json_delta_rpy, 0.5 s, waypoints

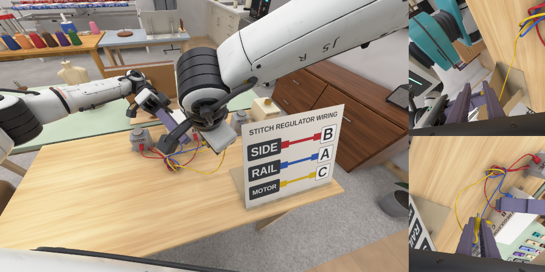R 421 27 1023, 41 0 -91, 67 68 30, 13. L 419 97 1025, -61 -72 -32, 57 -13 -81, 27. Base. Head 6 48. Camera 148 9 1348, 66 7 -74, 11 -99 0

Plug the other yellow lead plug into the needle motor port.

{"right": {"position": {"x": 122.0, "y": -74.4, "z": -0.1}, "rotation": {"roll": 3.1, "pitch": 10.2, "yaw": -32.7}, "grip": 0.00}, "left": {"position": {"x": 0.5, "y": -0.6, "z": -0.4}, "rotation": {"roll": 0.0, "pitch": 0.0, "yaw": -0.1}}, "base": {"forward": 0.0, "left": -0.1, "turn_left": 0.0}}
